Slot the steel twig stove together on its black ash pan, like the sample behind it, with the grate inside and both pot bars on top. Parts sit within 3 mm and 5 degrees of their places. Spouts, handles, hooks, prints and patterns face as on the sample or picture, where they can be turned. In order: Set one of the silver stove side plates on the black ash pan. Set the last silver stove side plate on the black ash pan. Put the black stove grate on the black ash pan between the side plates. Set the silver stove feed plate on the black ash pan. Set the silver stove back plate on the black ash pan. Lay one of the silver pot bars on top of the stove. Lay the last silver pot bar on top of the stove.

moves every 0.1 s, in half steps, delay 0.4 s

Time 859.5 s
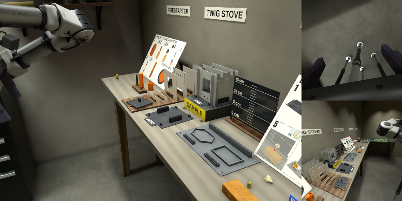C524 R415560379522597513525508403110e440524451

hold
B500499500
B502496499
B504491498
B506487497
B507483496
B508479495
B510475494
B512471493
B513468492
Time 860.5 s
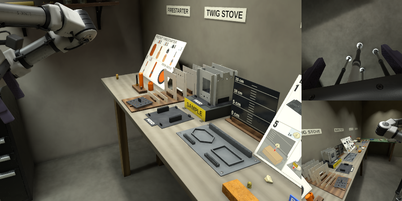C524 R419560378522597513524508403110e444524450

B514465492
B515462491
B516460490
B517458490
B517457490
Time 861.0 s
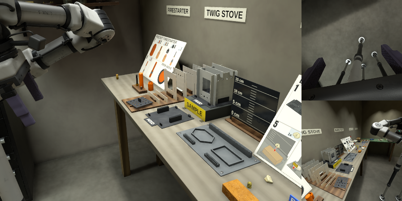C524 R433560373522597513522508403110e460524445

B518456490
B518455489
B518455489
B518455489
B518456489
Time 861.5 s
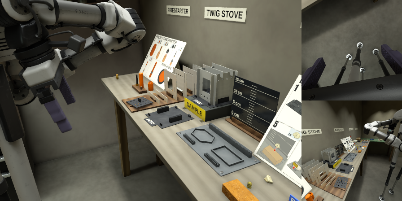C524 R456560365523597512519508402110e485524436

B518457490
B517458490
B516460490
B515462491
B514465492
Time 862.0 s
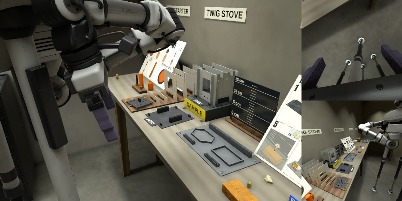C524 R481560355523597511515508401110e513524425

B513467493
B512471493
B510475494
B509479494
B507482496
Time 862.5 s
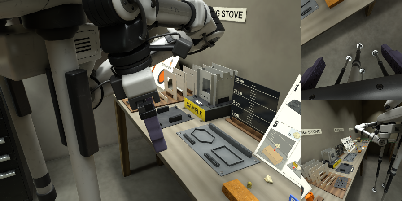C524 R502560346523597510511508401110e537524414

B506486497
B504490498
hold
hold
hold
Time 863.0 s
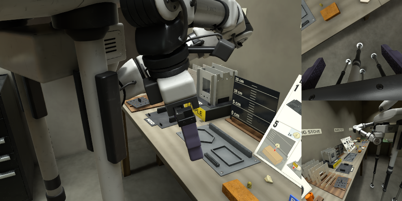C524 R515560340524597510509508401110e551524407

hold
hold
R509498504500500500460e496496514
R519496512500498500460e491488531
R536492525499494498460e478474562
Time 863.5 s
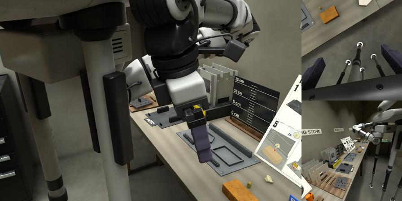C524 R517560339524597510509508401110e554524406

R551490539501490497500e466468583
R566486556500484496500e467488589
R571484569500480493500e460492598
R571484581500478493500e449490602
R564486588502476492460e446496597
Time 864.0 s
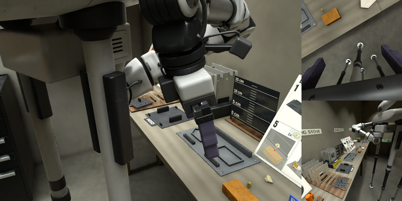C524 R522559341524597510511507401110e552522413

R554486596502476492460e433490595
R547488600502476492460e430496590
R540490602503474494460e421494586
R533494603503474494460e414496579
R527496605503476494468e414502574
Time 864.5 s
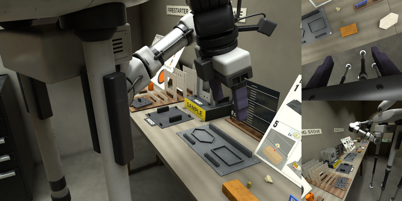C524 R540556360527595515529507404070e540519439

R520496609503476494500e404498566
R516498609505474492500e406502561
R511500609505474492500e402502551
R509502609505476492500e400502543
R505502611506476494500e409510538
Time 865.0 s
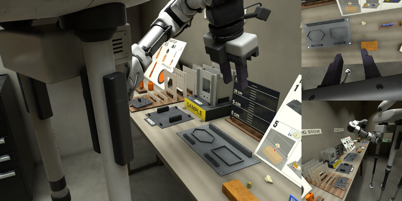C524 R550553387528593522550506414029e519519462

R501504611504476495500e407506527
R500506609504476495500e402498519
R495506610506474494500
R493508609506474494500
R493510609506476494500
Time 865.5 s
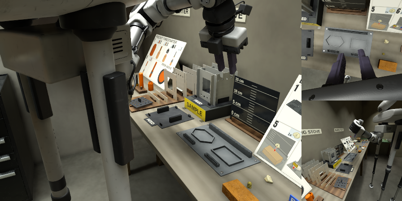C524 R554553417528590532569505427026e494520475

R493512609506476494500
R490512608507476496500
R487514608507476496500e439494492
R487516608507476496500e442488488
R485516609509474495500
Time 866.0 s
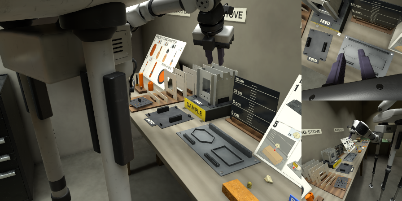C524 R553556446523588542584504445026e472524480

R486518606507476496500
R486520606508476498500
R484522607508476498500
R483524605508474498500
R483526605508474498500
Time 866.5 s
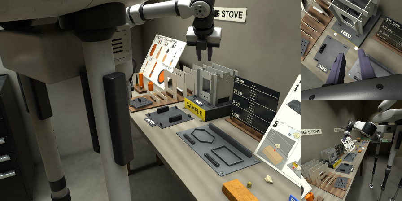C524 R550560476516584551594503466026e457525479

R485526604508476498500
R485526604508476498500
R484528602508476498500
R486532601508476498500
R487534600509476499500
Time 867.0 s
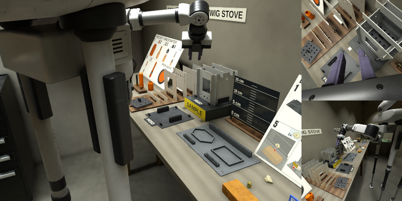C524 R545566504505581559599502489026e453529480

R489536599509476499500
R489538599509476499500
R491540598507476500500
R492540596507476500500
R493538583507480500500
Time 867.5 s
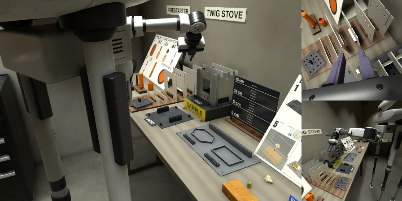C524 R541574532492577564599501512026e456533482

R496532568507484500500
R500524544505488501500
R504514526503492501500
R504506511
hold
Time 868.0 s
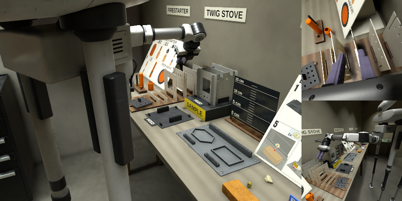C524 R537584558477573565594501533026e466541485

hold
R505502497
R506504494
R508512493
R506522494
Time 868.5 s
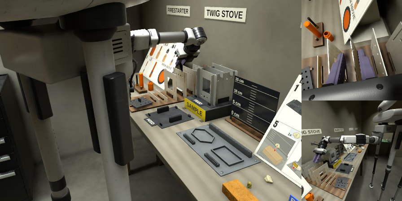C524 R537588565472571565592500539026e472544486

R504536502502502499500
R497544511
R495544515
R494538513
R496524509
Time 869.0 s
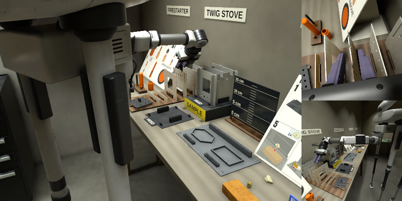C524 R538591564472571565592500539026e472545486

R497514506
R499506503
hold
R502500499499500498474
hold
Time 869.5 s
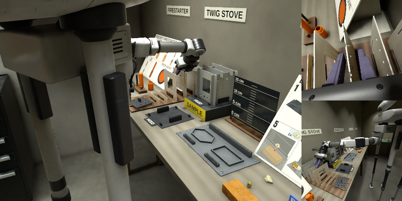C524 R537600567473570566592500538026e472550487

hold
hold
hold
hold
hold
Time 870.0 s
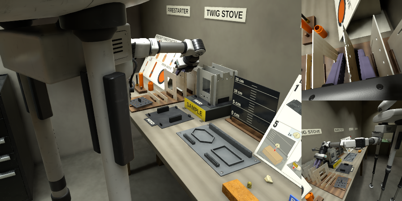C524 R537601567474571565592499538026e472551487

hold
hold
hold
R501496502
R501488502
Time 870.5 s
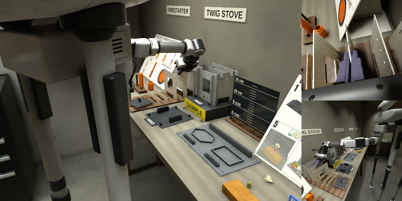C524 R537601567473571565592500539002e472551487

R501474502
R502460499502502499500
R502450499502508499500
R504440500502512499500
R501438502500518500500
R503438501500524500500
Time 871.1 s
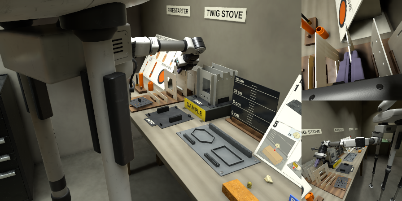C524 R537598567473571565592500538002e473550487

R502440492500530500500
R500440481501532502500
R497440467501532502500
R495440452500534500500
R494446439500534500500
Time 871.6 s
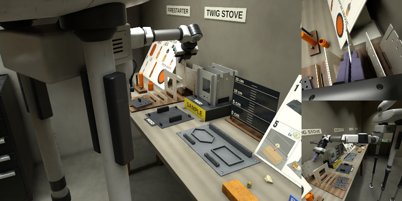C524 R538583567484571569597499523002e467542486

R490456432500532500500
R491470426500532500500
R490480424498534501500
R489490423500534500500
R487496424499534498500
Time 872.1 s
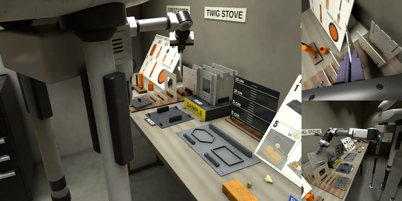C524 R537568555506570571600500492002e451534481

R489504423497532499500
R490508424498532501500
R489518423500534500500
R489528423499534498500
R489542423499534498500
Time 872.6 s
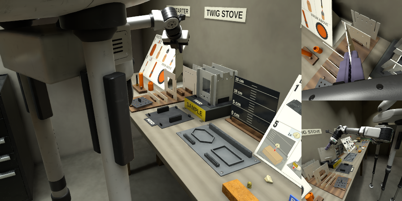C524 R534564535527570565592500462002e432533474

R490550420500534500500
R490556420500534500500
R488558421497534499500
R487558424497532499500
R488554426500530500500
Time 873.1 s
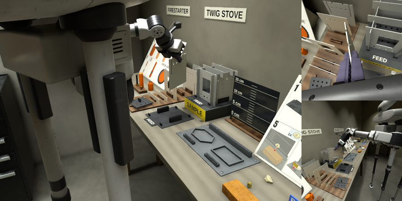C524 R531572515546570554576500436002e417541467

R491548438500526500500
R493538453500522500500
R494526471500514500500
R496516481500508500500
hold
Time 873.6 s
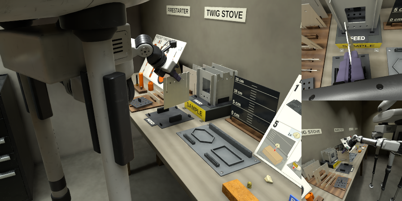C524 R528587495559571539555500416002e404554458

R499500498498502501500
R500498500
R500498500500500500500
hold
R500500500
